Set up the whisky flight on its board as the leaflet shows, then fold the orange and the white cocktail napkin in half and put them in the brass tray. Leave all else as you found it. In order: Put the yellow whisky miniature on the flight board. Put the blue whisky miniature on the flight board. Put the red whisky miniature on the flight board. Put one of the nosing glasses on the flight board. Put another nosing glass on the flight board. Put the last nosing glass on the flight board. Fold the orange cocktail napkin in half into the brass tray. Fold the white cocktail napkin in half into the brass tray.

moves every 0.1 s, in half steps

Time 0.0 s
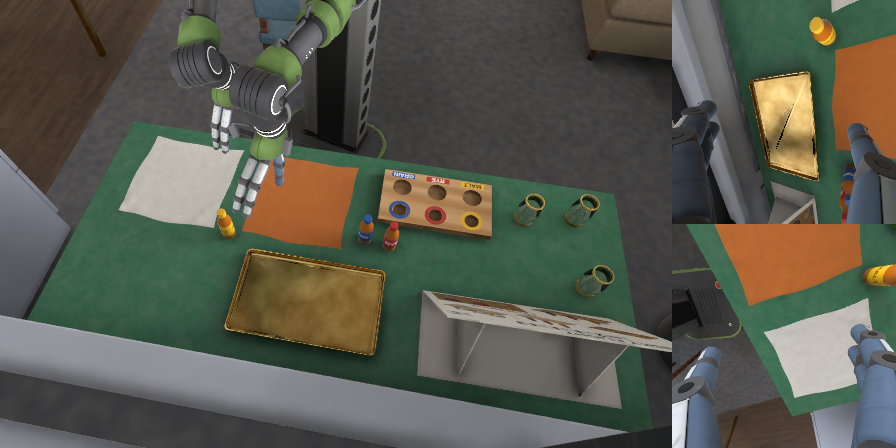C560 R443703430500600500457500410126t500425646i512574647m488574647e434623498 L462694376479588457538548579126t500575645i512426647m488426647e505632464

R500498504t500501500i500499500m500499500 L500498504t500499500i500501500m500501500
R493508508498496501500t500509500i500491500m500491500 L506500506500504500500t500491500i500509500m500509500
R481522515497490502500t500512500i500488500m500488500 L516506512502510499500t500488500i500512500m500512500
R465546527494480501500t500511500i500489500m500489500 L533516518503520498500t500489500i500511500m500511500
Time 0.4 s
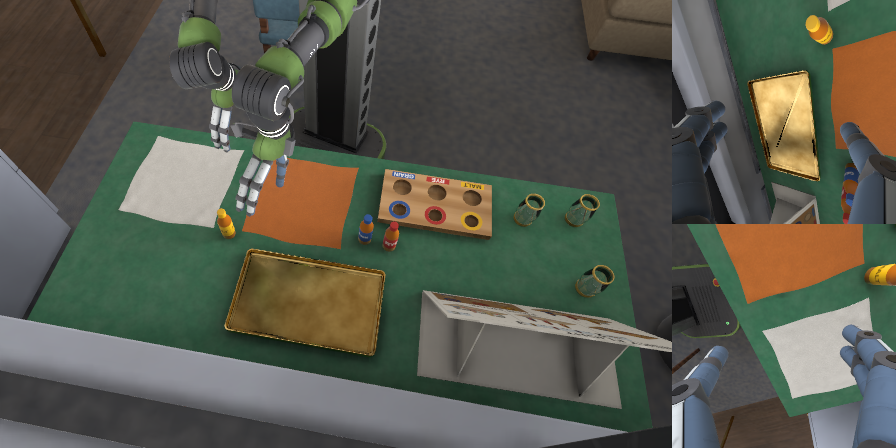C560 R441706431499600499460499408112t500435646i512564647m488564647e434624499 L464695376478588458541547578113t500566646i512436647m488436647e505632465

R447570536492470502500t500510499i500490499m500490499 L548526528506530494500t500489500i500511500m500511500
R434584546490462503500t500511500i500489500m500489500 L560530533508538493500t500489500i500511500m500511500
R426586553490458503500t500511500i500489500m500489500 L566532536508542493500t500489500i500511500m500511500
R424578556490456503500t500512500i500488500m500488500 L569534537507544492500t500489500i500511500m500511500
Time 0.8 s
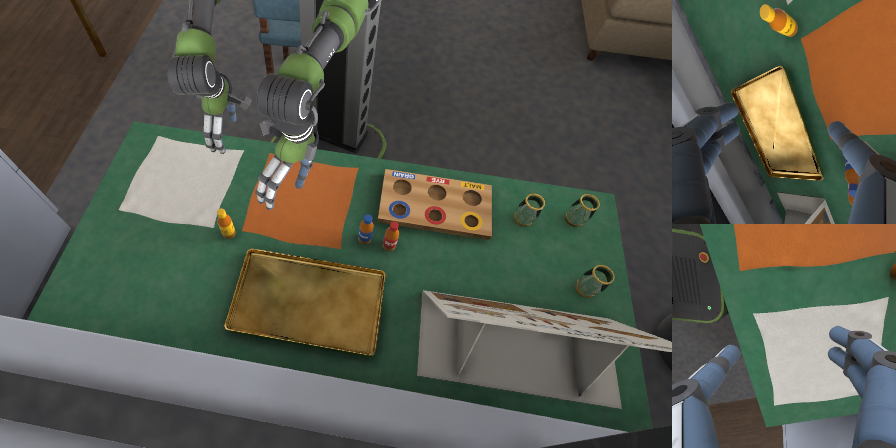C560 R430720438499600493481493402087t500447646i512551647m488551647e431630504 L474701382472591468559543568088t500553646i512448647m488448647e510636468

R423570559490456503500t500511500i500489500m500489500 L571534541507542492500t500498500i500502500m500502500
R423556559493456504500t500511500i500489500m500489500 L570530543506542490500t500488500i500509500m500509500
R422542562495454503500t500511500i500489500m500489500 L572528547506542490500t500500499i500500499m500500499
R422526562497454502500t500504500i500497500m500497500 L574524550506544490500t500489500i500508500m500508500
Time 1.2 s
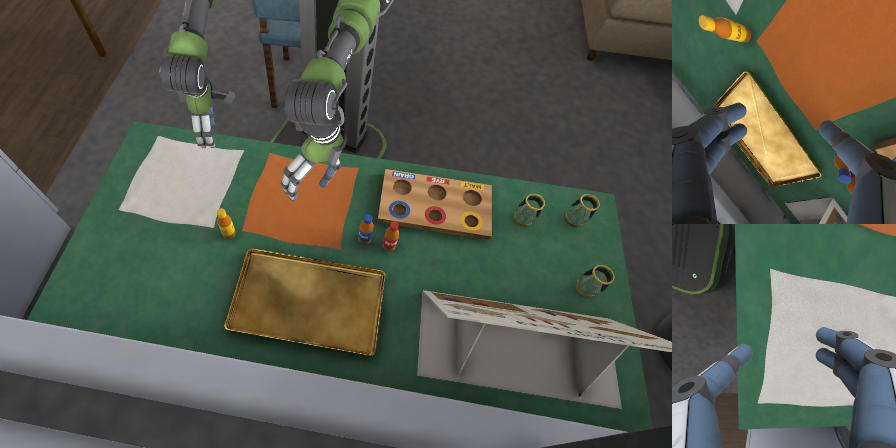C560 R416730448500599489509489401061t500460646i512539647m488539647e427639515 L486706389470593479577537552075t500546646i512454647m488454647e516642474

R421516564497454504500t500513498i500490499m500490499 L576520554507542487500t500499500i500501500m500501500
R421504564500454504500t500503500i500497500m500497500 L579516559507542487500t500501500
R421494567500454504500t500512498i500490499m500490499 L581512563506542485500
R417480569502454503500t500497500i500501500m500501500 L584508568506542485500t500503500i500499500m500499500
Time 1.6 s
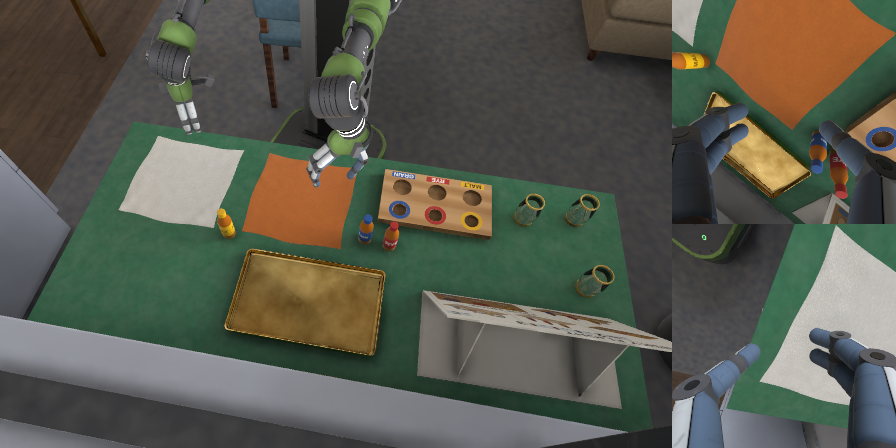C560 R403731459502599489536489407046t500469645i512532646m488532646e425646528 L500710399473596490591529531073t500546646i512456647m488456647e521647482

R413470574505456504500t500497500 L586506571506540483500
R409458576506458503500 L588504575505540481500
R408450577506460503500 L587502578504540482500
R406442573508464502500 L590502578502542483500
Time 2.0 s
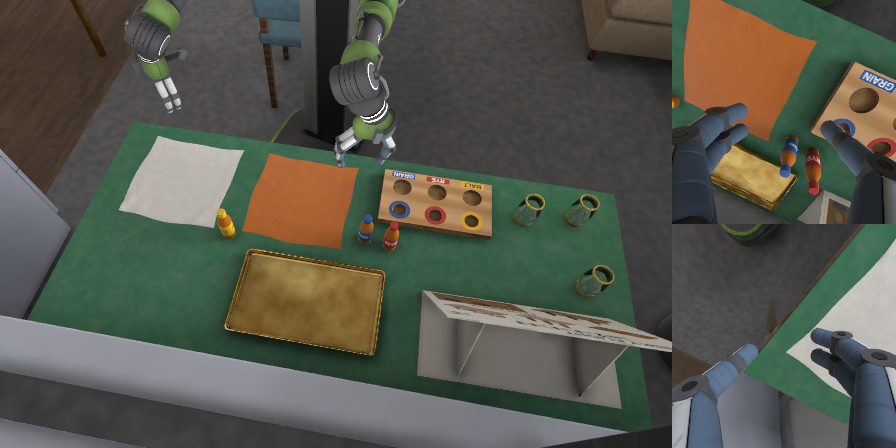C560 R387724472503600493558492419053t500464645i512535646m488535646e424652541 L516710412482598498598518509074t500546646i512456647m488456647e526652495

R404438570508466502500 L588502579502542483500
R400438563508468502500 L590502578499542482500
R394444557506466503500 L589502577499540482500
R386452543504464503500 L585502574497538483500
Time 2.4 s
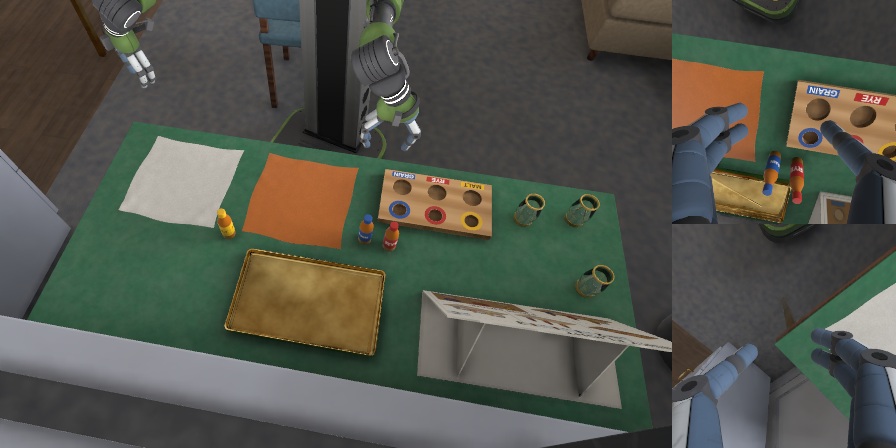C560 R369713483503600497573496432054t500464645i512535646m488535646e422653548 L532711425492600501598508484074t500546646i512456647m488456647e531656511

R381464532503460501500 L577504569497536486500
R376478516501458502500 L563502556498530488500
R375494501501456502500 L548502542498524492500
R382504490499456503500 L530500525499514494500
